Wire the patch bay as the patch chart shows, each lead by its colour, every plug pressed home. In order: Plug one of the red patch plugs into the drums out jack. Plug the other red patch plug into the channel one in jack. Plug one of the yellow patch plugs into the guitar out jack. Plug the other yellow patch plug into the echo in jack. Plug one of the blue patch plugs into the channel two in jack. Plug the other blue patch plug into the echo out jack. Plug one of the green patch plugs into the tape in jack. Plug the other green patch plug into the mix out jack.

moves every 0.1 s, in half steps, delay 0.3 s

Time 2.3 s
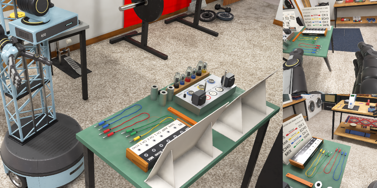C534 R383715603575546453441515420153t500408676i530590678m500590678r470590678e322572666

hold
B505500500
B518500500
B535500500
B547500500
B551500500
B545500500
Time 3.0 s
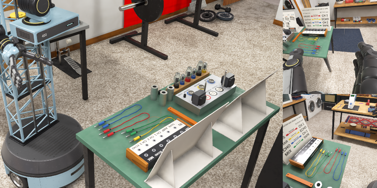C534 R386715601575546453441515420153t500408676i530590678m500590678r470590678e324572664

B532500500
B515500500
hold
hold
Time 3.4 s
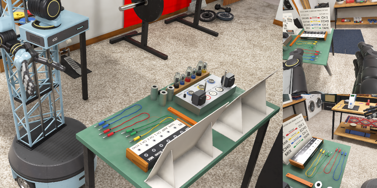C534 R403716590575546453441515420153t500408676i530590678m500590678r470590678e340572654

hold
hold
hold
hold
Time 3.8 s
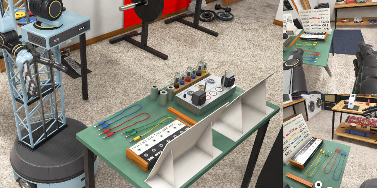C534 R404715589575546453441515420153t500408676i530590678m500590678r470590678e343572652

Ri500503499r500503499
Ri500513494r500513494
Ri500520490r500520490
Ri500528482r500528482
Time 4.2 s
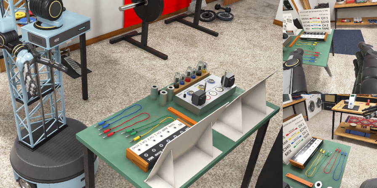C534 R404715589575546453441515420153t500408676i530590678m500590678r470590678e343572652

Ri500522485r500522485
Ri500515489r500515489
Ri500508494r500508494
hold
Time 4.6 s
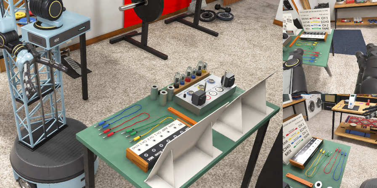C534 R404715589575546453441515420153t500407676i530613666m500590678r470613666e343572652

hold
R508508474499496502500t500504500m500496500
R516522432498488506500t500507500m500493500
R529532399496484509500t500510500m500490500
R536536392494484513500t500511500m500490500
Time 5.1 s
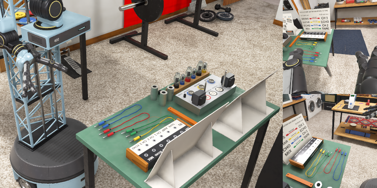C534 R404715589575546453441515420153t500407676i530624658m500590678r470624658e343572652

R546534401490488515500t500510499m500490499
R558534409485492519500t500508499m500490499
R570534424480494523500t500507499m500489499
R576532447476496525500t500506500m500489500
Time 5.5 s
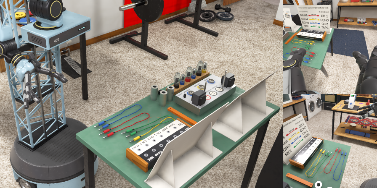C534 R409721573577549459449510415139t500417676i530623658m500580679r470623658e344579641

R573528474476500525500t500507500m500489500
R565528493476500525500t500507500m500489500
R558528500476500525500t500508500m500488500
R559528498475498524500t500509500m500488500
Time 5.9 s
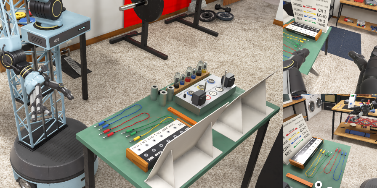C534 R422728557573554458454493412117t500426676i530623658m500567678r470623658e352585630

R561530495470496523500t500509500m500488498
R565530493467494524500t500509500m500488493
R562528493466494523500t500509500m500488488
R558526495464494522500t500509500m500489485
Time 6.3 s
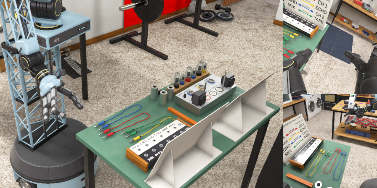C534 R434734556565557449458471414096t500434676i530623658m500553678r470623658e367586626

R552526501462494521500t500509500m500490489
R547526505462494518500t500510497m500490494
R544524510462494518500t500511492m500490498
R538522511463492516500t500511486m500494499
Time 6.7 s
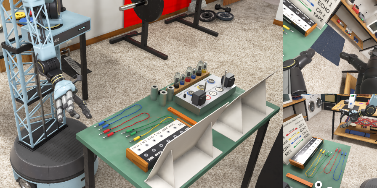C534 R447739554560553440468447421070t500444676i530623658m500537666r470623658e386591621

R534520513461490515500t500511484m500494499
R531518515461488515500t500510489m500496500
R527516520462488513500t500509494
R523512523463486512500t500507498
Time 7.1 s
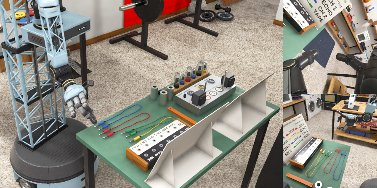C534 R456744555558543431480425437046t500457669i530623658m500526660r470623658e403600616

R518512524463484512500t500506500
R516510523463482512500t500505501
R514508522465480513500t500501501
R512506522466480511500t500504499i500499500m500493497r500499500
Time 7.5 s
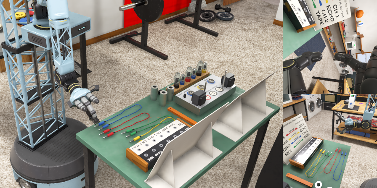C534 R461747559561530427493410457031t500468657i530623658m500522660r470623658e414610612

R507504522468478512500t500501500i500501498m500499500r500501498
R508504520468476512500m500499500
R509502518470474513500t500505498i500502498m500495498r500502498
R508502517471474512500t500503500m500502501
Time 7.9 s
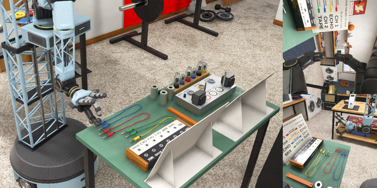C534 R465748563569519430506402480026t500472658i530623659m500521660r470623659e422620609

R504502515472474513500
R506502513474472514500i500503497r500506494
R506500513473472516500i500503497
R506500513476472515500i500503497
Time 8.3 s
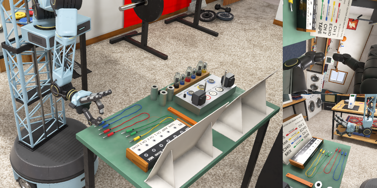C534 R466748567578511439516401503018t500476657i530618662m500517658r470618662e427626608

R503500509482478512500m500501500
R502498504491488506500i500505496
Ri500506495
hold
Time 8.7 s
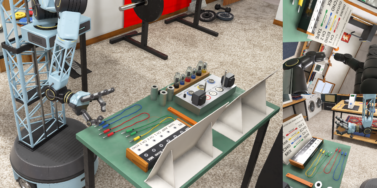C534 R468749571588510453524406525022t500476658i530616664m500521660r470619662e432629609

Ri500505496
R500500500497498501500i500505496
R501500506490488508500i500505496
R503500509482478512500i500503497
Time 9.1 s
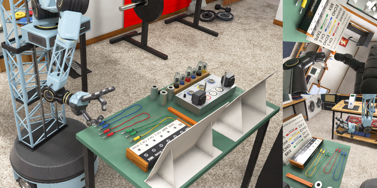C534 R468748571590510458525408530023t500476658i530619662m500522660r470619662e433629610

R505498511477472516500
R504500512477470516500
R504498512478468519500
R504498512479468517500
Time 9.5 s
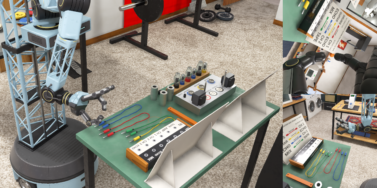C534 R468748572592512463526411537023t500476658i530623659m500522660r470619662e434630611

R505498511479468517500
R505500511481470518500
R505498511480470520500
R505498511480470520500
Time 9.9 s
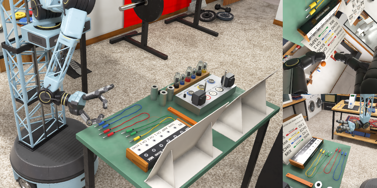C534 R469748575597518481526422557023t500476658i530624657m500522660r470619662e439629614

R507498512481468521500
R508498510482468519500
R508498510483470522500
R508500510483470522500
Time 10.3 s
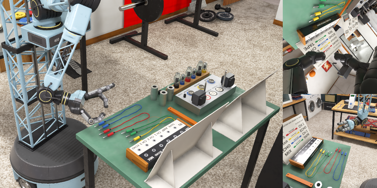C534 R470749578596529498521434572023t500476658i530624657m500522660r470619662e444628618

R509502511483470522500
R511504512483470522500
R509506511483470522500
R510510514483470522500
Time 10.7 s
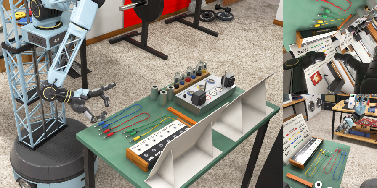C534 R471749580589543514513447584023t500476658i530624657m500522660r470619662e451625624

R510516514483470525500
R510520514483470525500
R513520513483470525500
R513524513483470525500
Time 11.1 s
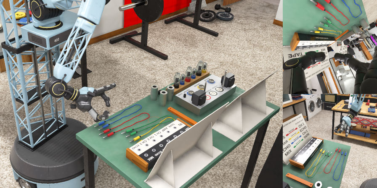C534 R473750583578558525502459591023t500476658i530624657m500522660r470619662e457624631

R513526513483470525500e552516551
R512526515485470526500
R511526517485472526500
R513526516483472525500
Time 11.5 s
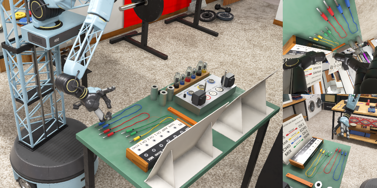C534 R474755586561573532488469594023t500476658i530624657m500522660r470619662e466624640

R512528518483472525500
R512528518485470526500
R513528516485470526500
R512530518485472526500
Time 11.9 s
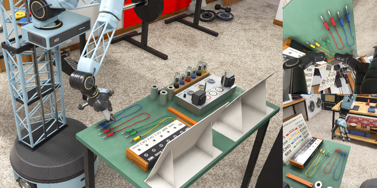C534 R476761589541585533473476593023t500476658i530624657m500522660r470619662e475628650

R512530518482472527500
R514530519482472527500
R514530519484470528500
R513530520485472526500
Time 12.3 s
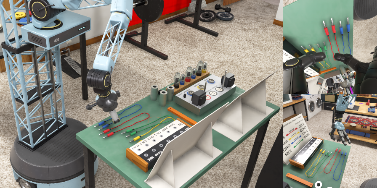C534 R478767592519593530458480589023t500476658i530624657m500522660r470619662e484633662

R512530522485472526500e541552583
R511526519485474523500
R508518513489482517500
hold
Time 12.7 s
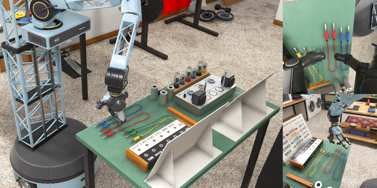C534 R480773595496598521444480581023t500476658i530624657m500522660r470619662e492641676

R498500499
hold
hold
hold
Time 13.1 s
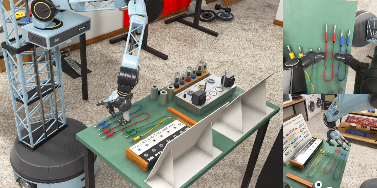C534 R481776598483598512437480575023t500476658i530624657m500522660r470619662e497648687

R489514491
R481532482498500499500
R477552480498498496500
R484560485496498495500
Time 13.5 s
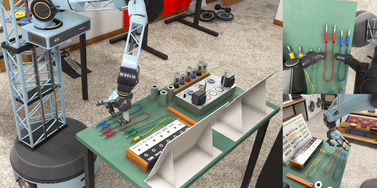C534 R481776598483598512437480575023t500476658i530624657m500522660r470619662e497648687

R489560491495498497500
R493554496495498497500
R496544499
R498532499497500498500
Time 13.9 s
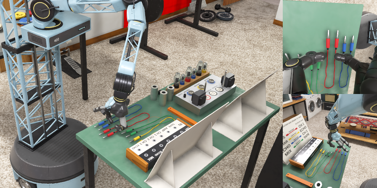C534 R477785594485598511436482574023t500476658i530624657m500522660r470619662e497652682

R500524500497500498500
R500518500
R503514495
R509510489
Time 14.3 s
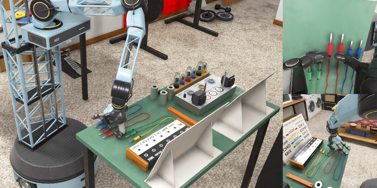C534 R476794594486599509435484574023t500476658i530624657m500522660r470619662e497658680

R514508486
R514506486t500500501
R509510489t500502502
R505514496t500502502
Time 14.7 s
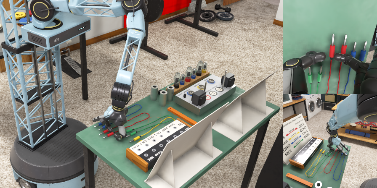C534 R477797593487599508435485574021t500477657i530624657m500521659r470619662e497659679

Rt500502502
R499514502t500501502
Rt500501502
hold
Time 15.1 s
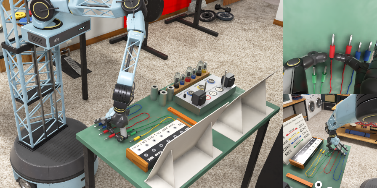C534 R479798590488599507435486575017t500482656i530624657m500522660r470619662e497660678

Rt500501503
hold
hold
Rt500501502
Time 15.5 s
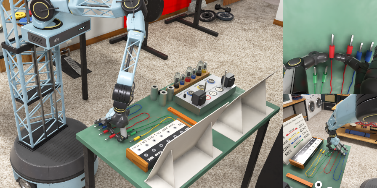C534 R480798590488599506435488575015t500484655i530624657m500522660r470619662e497660678

R496510507
R496506507t500501502
R497502505
Rt500501502
Rt500501502
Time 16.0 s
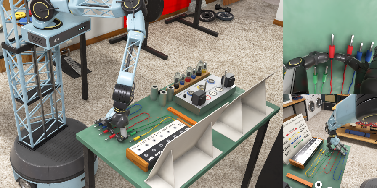C534 R480798590488599507435487575014t500485656i530624657m500522660r470619662e497660677

Rt500502502
hold
Rt500502501
Rt500502501
